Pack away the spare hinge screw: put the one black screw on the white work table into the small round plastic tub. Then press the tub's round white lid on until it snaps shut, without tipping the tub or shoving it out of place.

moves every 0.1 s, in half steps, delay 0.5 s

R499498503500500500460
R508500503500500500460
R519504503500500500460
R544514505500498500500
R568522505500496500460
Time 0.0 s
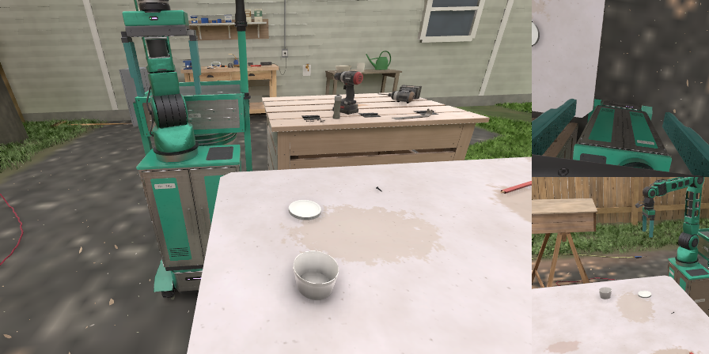C525 R442526424500600500400500493128e404438521

R594530504500496500460
R609536504499494498460
R621540505499494498460
R621540505499494498460
R625542506500492500500
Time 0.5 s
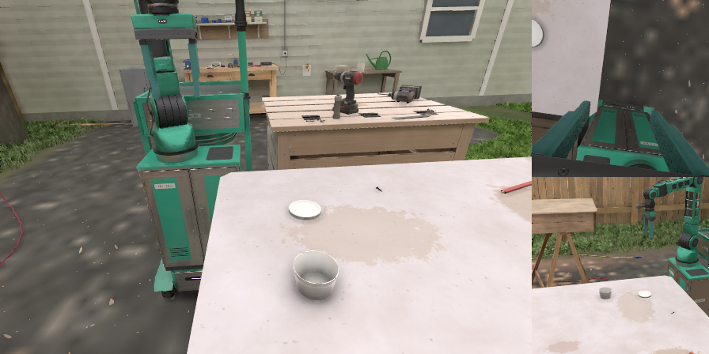C525 R448528424500600500400500492088e405438520

R622542505500490500500
R624540504499490498500
R622540505498492496500
R621540505499492498500
R622542505499490498500
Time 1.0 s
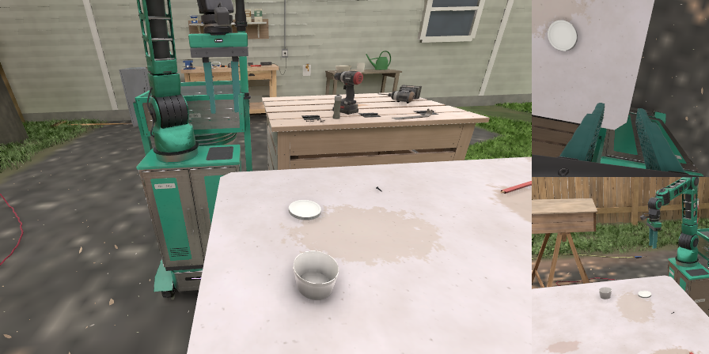C525 R475537424500600500401500487047e415439507

R622542505499490498500
R622540505497490499500
R621540505497492499500
R621540505499492498500
R622542505499492498500
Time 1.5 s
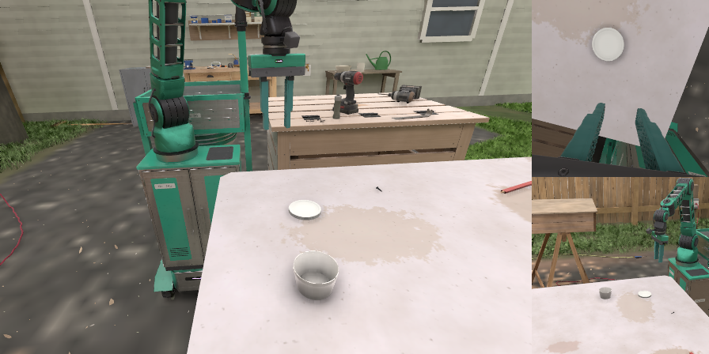C525 R511549425499600501402499478046e434445492

R621542505499492498500
R618546504499494498500
R617554503499496498500
R603558505497496499500
R587560503
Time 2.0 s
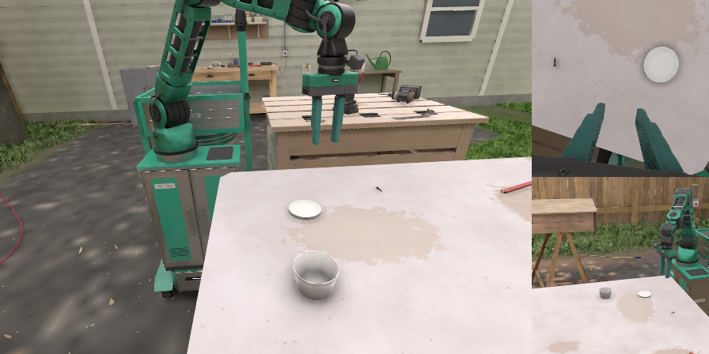C525 R544561426499600501405499470046e458458481

R566556501
R547550501
R532540503
R517526503
R508512503
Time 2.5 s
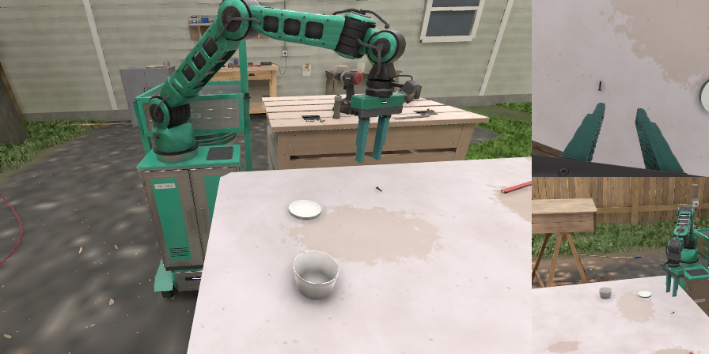C525 R574575426499600500406499466046e484480477

hold
R499500503
hold
hold
hold
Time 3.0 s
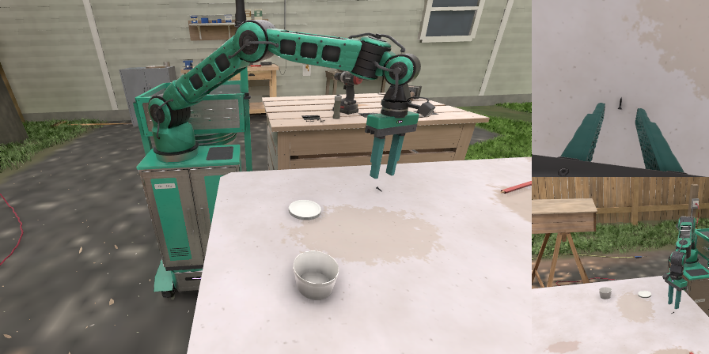C525 R584586426499600500406499466046e495495476

hold
R500496504
hold
hold
hold
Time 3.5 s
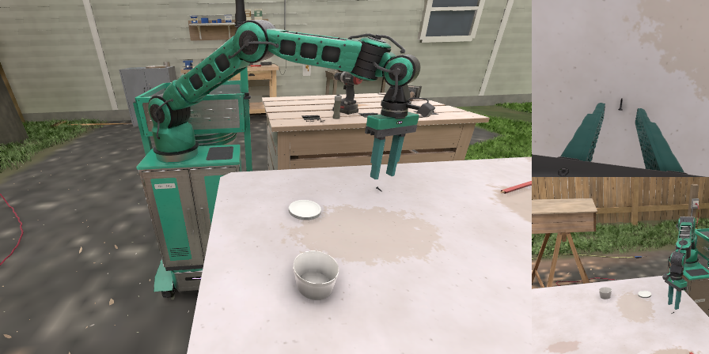C525 R584586426500600500406499466046e495495475

R495508504500500500480
R494518507
R494526507
R496528506
R496526506
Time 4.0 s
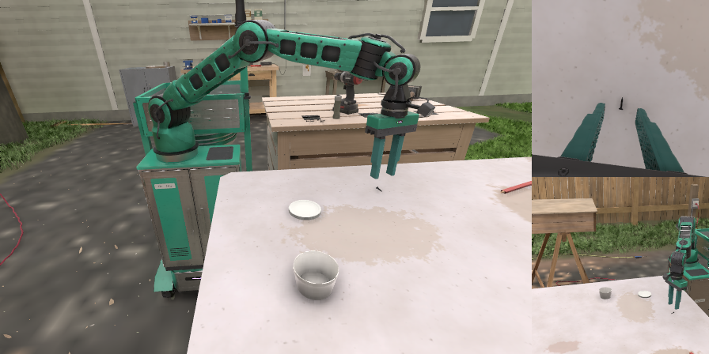C525 R584586427500600500406499466046e495495476

R498520505
R499512503
R498508501
hold
hold
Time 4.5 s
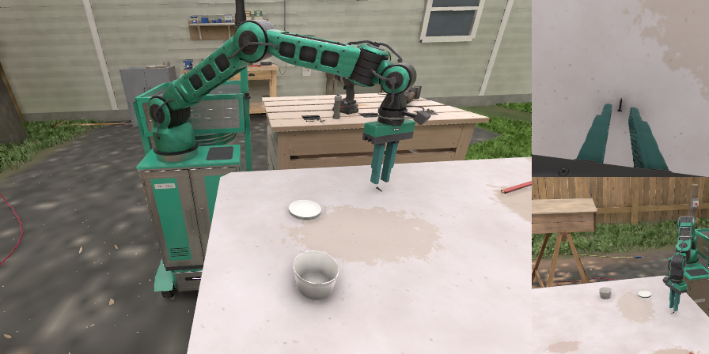C525 R583592427500600500406499466026e495495475

hold
R499500503
R501504502
R500506500
R500506500
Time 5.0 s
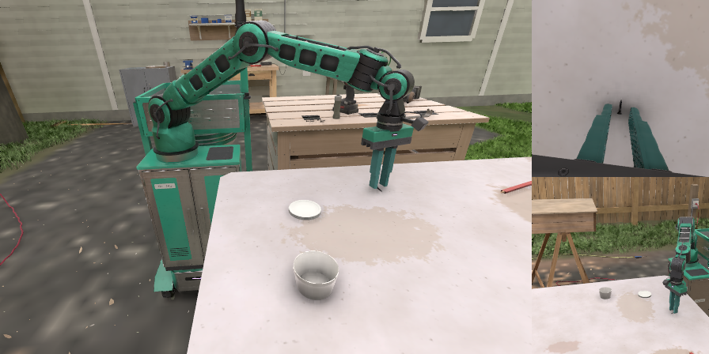C525 R583595428500600500406500466026e495495475

R500506500
R502508499
R502508499
R500508500
R499498503
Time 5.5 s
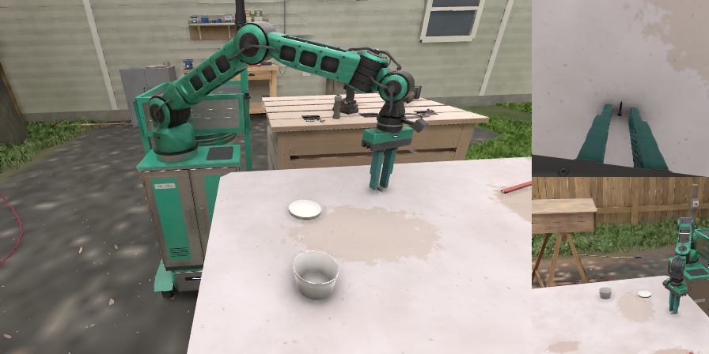C525 R583596427500600500406499466026e495496474

hold
hold
hold
hold
hold
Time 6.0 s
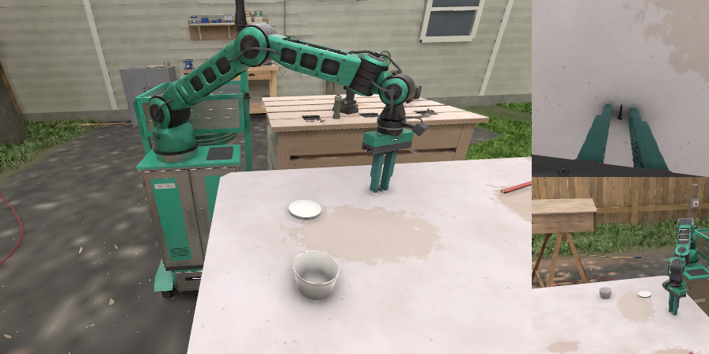C525 R583598427500600500406500466025e496497474

R499498503500500500474
hold
hold
R499496503
hold
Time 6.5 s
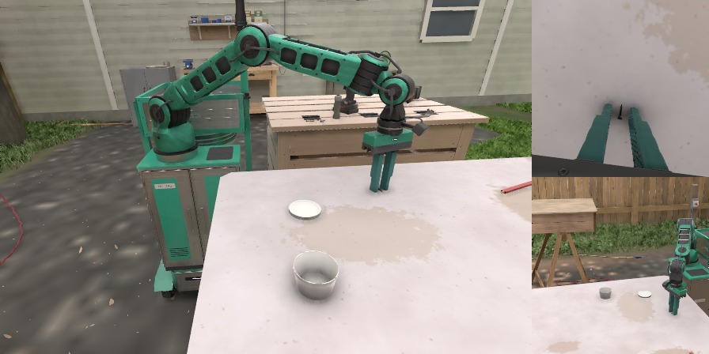C525 R583598427500600500406500466026e496497474

hold
hold
hold
hold
hold
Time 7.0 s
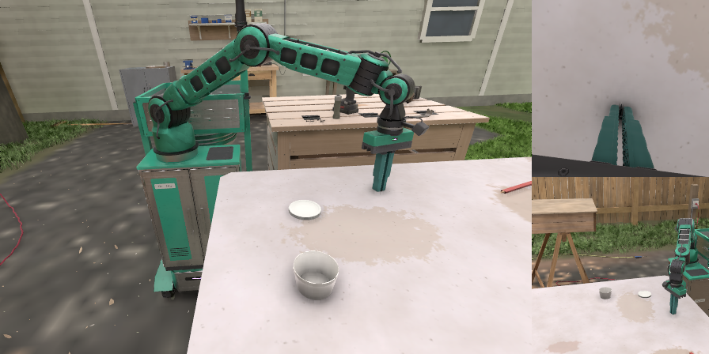C525 R583597427500600500406500466007e496497474

hold
hold
hold
R499490503
R498480501
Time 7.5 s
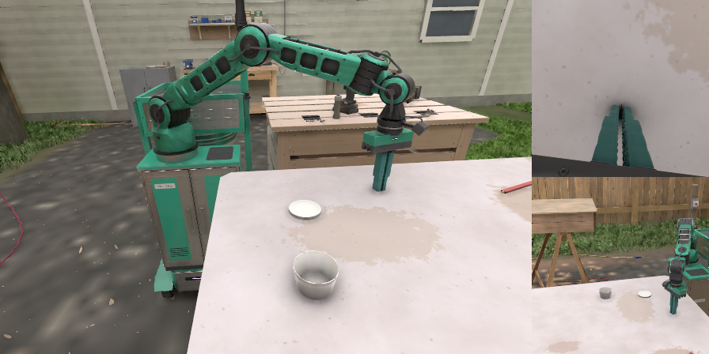C525 R583597427500600500406500466006e496497474

R497456497
R491434491
R476422471
R458426444499500498500
R443448420497500499500
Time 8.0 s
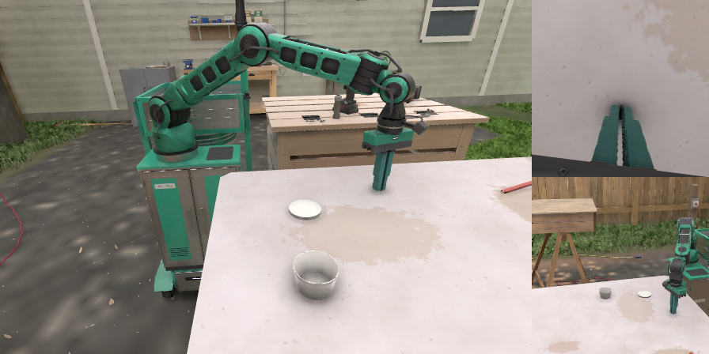C525 R583596427500600500406500466006e496497474

R435474408
R431494404498500501500
R428496403497500499500
R428496403495500498500
R431498404495500498500
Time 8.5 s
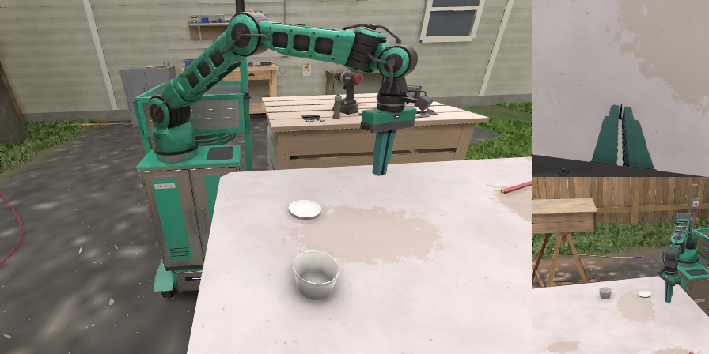C525 R577579418501600499406500466006e491490473

R430498402
R429498400496500500500
R432498406495500498500
R431496404
R428498403497502499500
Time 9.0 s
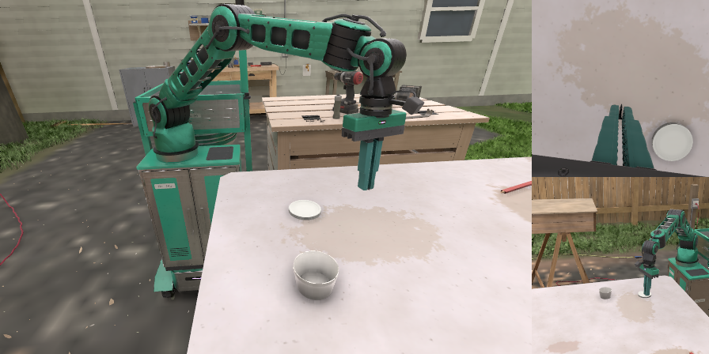C525 R558578391501600496406500465006e481487462

R428498403496502500500
R437500412
R444502424
R451510439
R460512454
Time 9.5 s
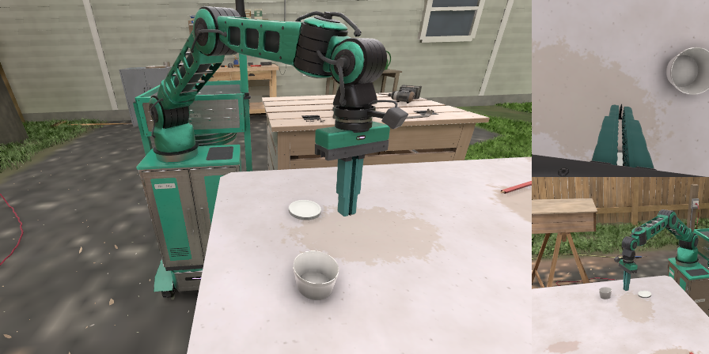C525 R540577364502600494406500466006e472489450

R474514472
R488512488
R495508498
hold
hold
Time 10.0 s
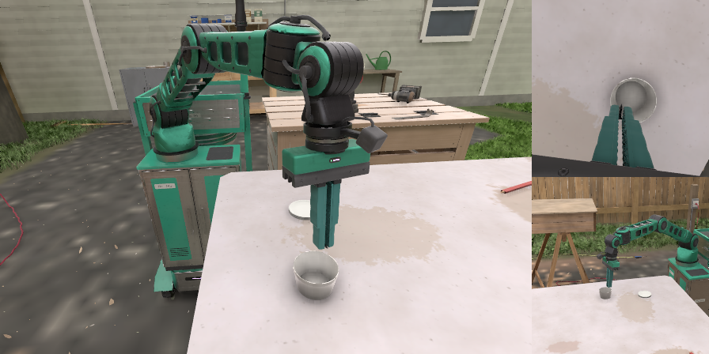C525 R524579343502600492406500466006e466498437

R500508504
R499520503
R499538503
R497548503
R500548504
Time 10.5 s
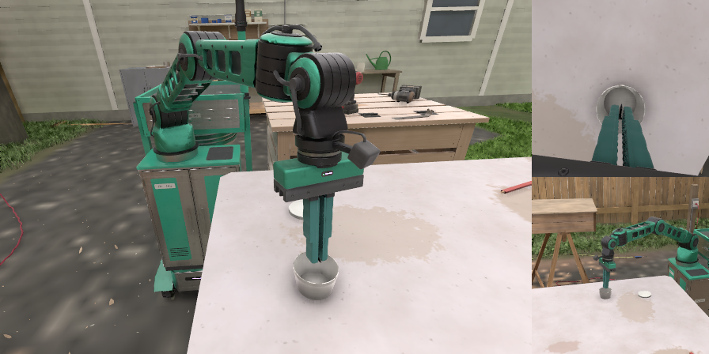C525 R522581340502600492406500466006e464502434

R500538504
R500522504
R498514505
R498504505
hold
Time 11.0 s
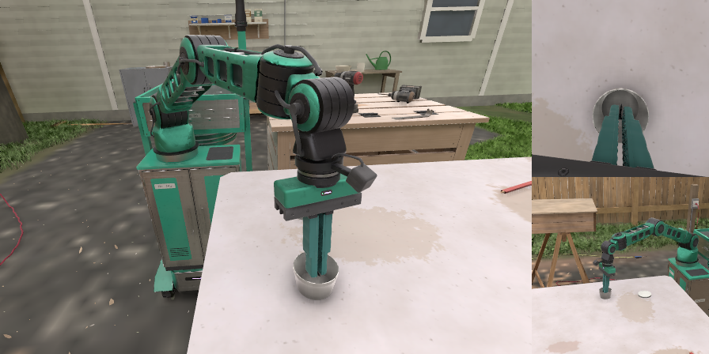C525 R522589339502600492406500466006e465504433

hold
hold
R500498504499498498510
R500498504499498498508
R497498503500500500500
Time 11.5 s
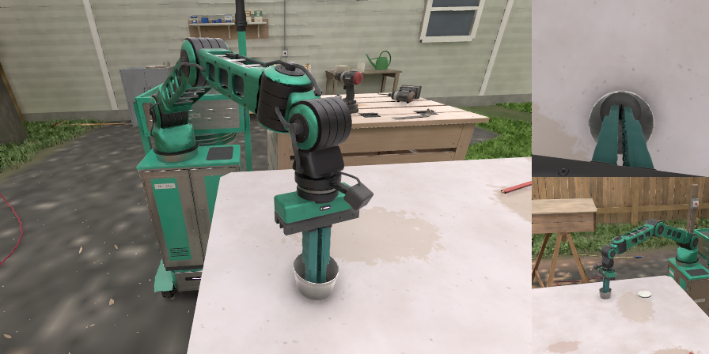C525 R522596339502600492406500466006e465506433

hold
hold
hold
R500496504
R500484504
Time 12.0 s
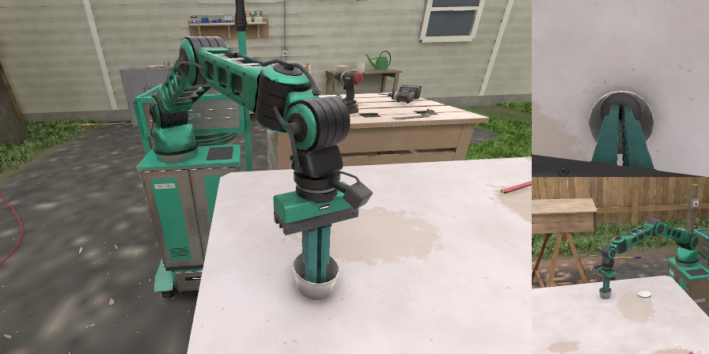C525 R522595339503600492406500465006e465505433

R498468505
R499442507
R498422516
R502430549
R504452583
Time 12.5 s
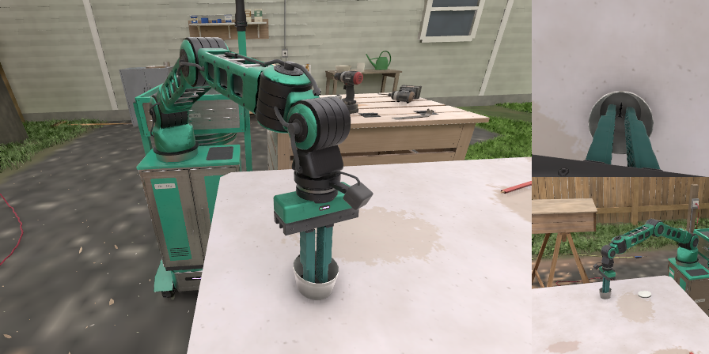C525 R522595339503600492406500466014e465505433

R507474604
R503490610
R506498616
R506498616
R504498608
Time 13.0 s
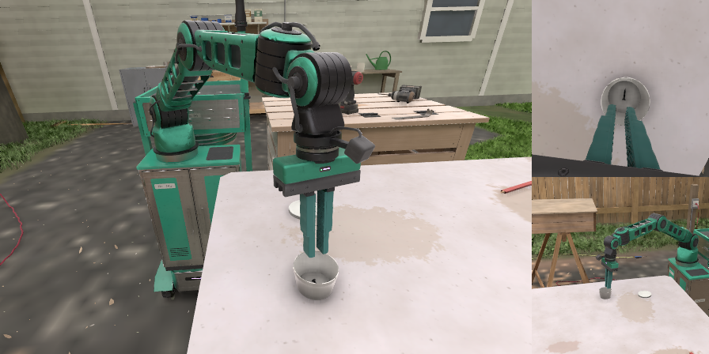C525 R522580346503600492406500466014e463497437

R504498603
R503502586
R502510565
R501514541
R501514522
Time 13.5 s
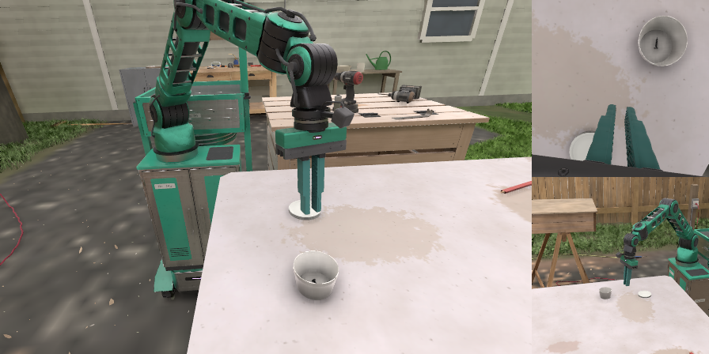C525 R524579372503600491406500466014e460473456

hold
R500502504
hold
hold
R500500511500500500540
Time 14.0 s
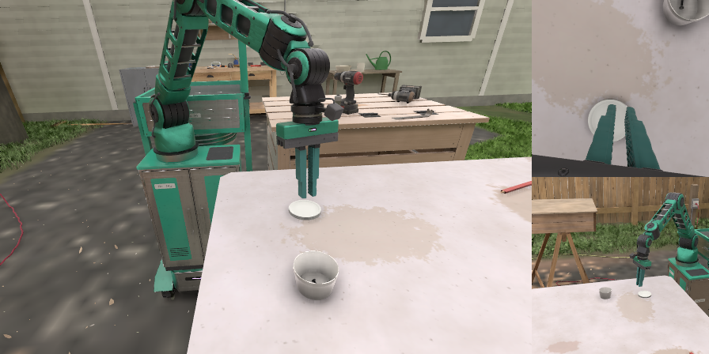C525 R525581392503600492406500466014e457465467

R501504517500500500540
R502508523500500500540
R502512523500500500540
R502516523500500500540
R501518522498500501540
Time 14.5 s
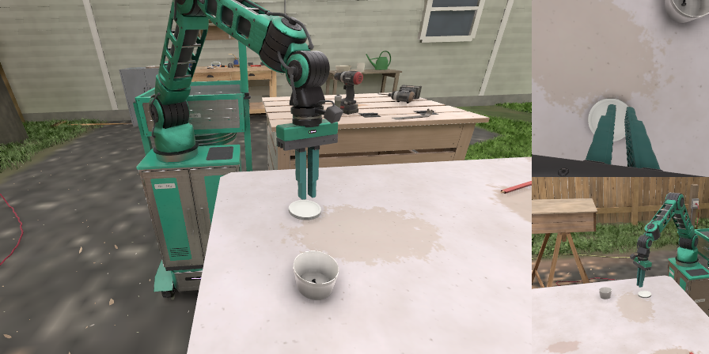C525 R525582392503600492406500466014e458465467

R499520518498500501540
R500522515500500500540
R500524511500500500540
R500526509500500500531
R501526506
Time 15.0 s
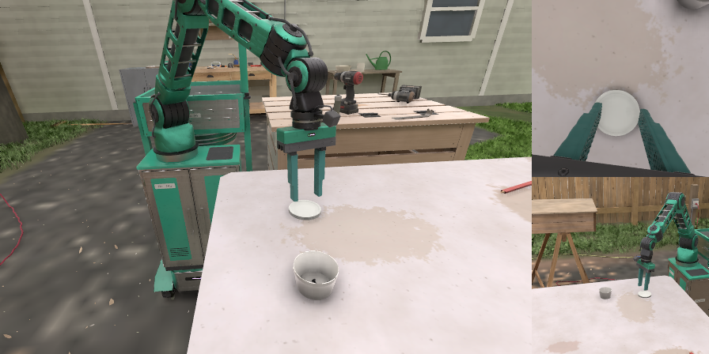C525 R525585397503600492406500466054e458464468

R501526502
R499518503
R499512503
R501506502
R501502502
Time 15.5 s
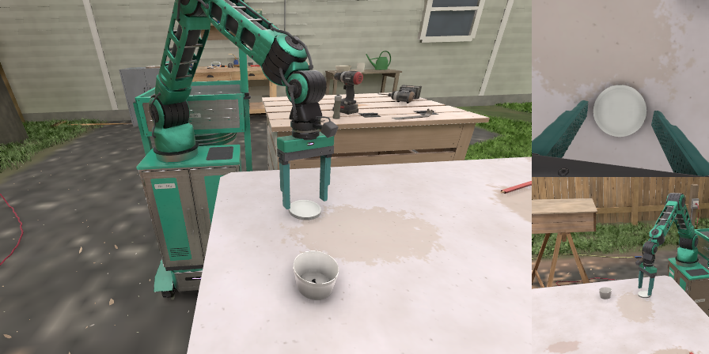C525 R525593400502600492406499466094e459465468

hold
hold
hold
hold
R499498503500500500460
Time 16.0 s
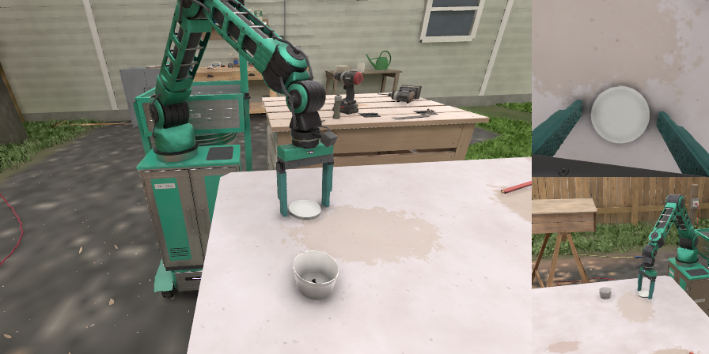C525 R525597400503600492406500466110e461467466

R499498503500500500460
R501498502500500500460
hold
R499498503500500500460
R499498503499500498490
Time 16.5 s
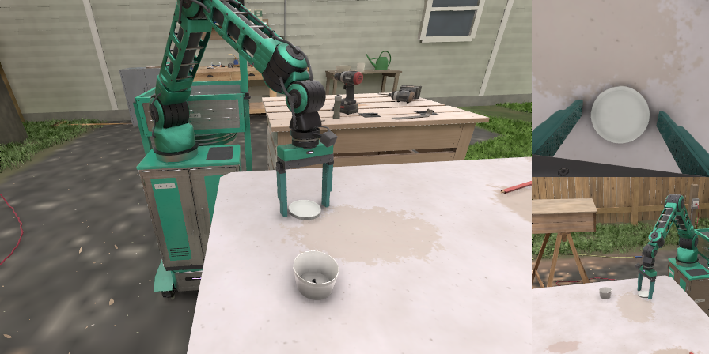C525 R525597400503600492406500466110e461467466

R501492502499500498490
R501480502500500500490
R499460498
R499438487
R498428466
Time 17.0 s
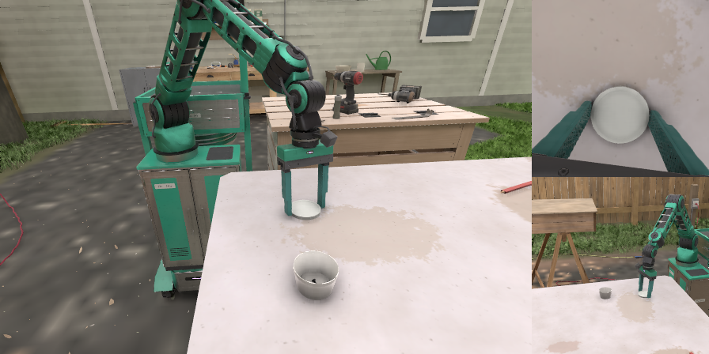C525 R525597400503600492406500466085e461467466

R497434440
R494454417
R493476405
R495492399
R495498399
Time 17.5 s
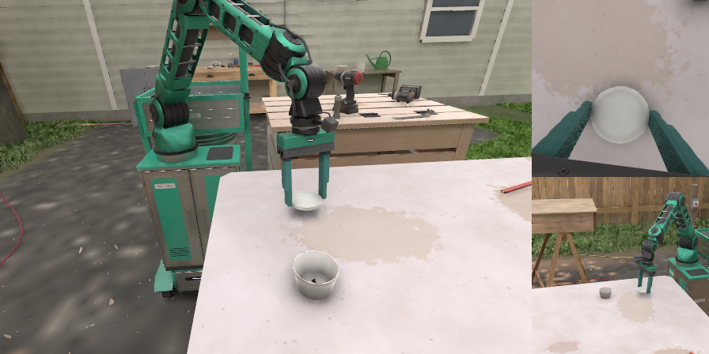C525 R525587398503600492406500466085e458464468

R496498397
R493498396
R494500402
R494504408
R496508423
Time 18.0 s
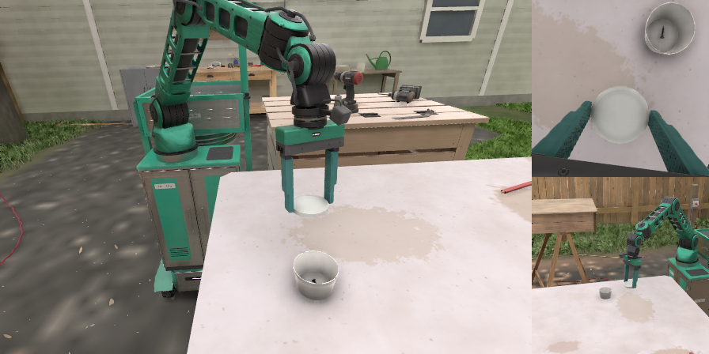C525 R524579374503600492406500466085e459471459

R496512438
R497514464
R496514482
R498510496
hold
